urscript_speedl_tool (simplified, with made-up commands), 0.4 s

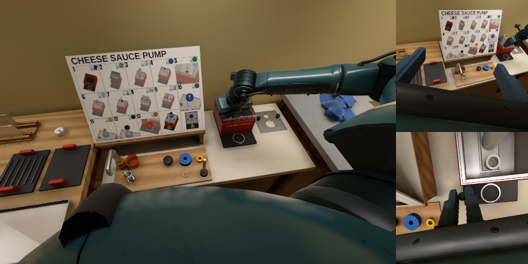R 110 489 462, -9 94 33, 96 0 26, 12. L -378 110 37, 20 40 89, 97 6 -24, 110. Base. Head -25 52. Camera 642, 0 79 62, 100 0 0

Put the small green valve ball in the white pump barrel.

right: speedl(in_tool([0.079, 0.152, 0.082, -0.08, -0.06, 0.20]), a=5)
right: rq_move(237)
left: speedl(in_tool([0.000, 0.000, 0.000, 0.00, 0.00, 0.00]), a=5)
left: rq_move(0)
set_base([0.000, 0.000, 0.000])
set_head([0.00, 0.00])
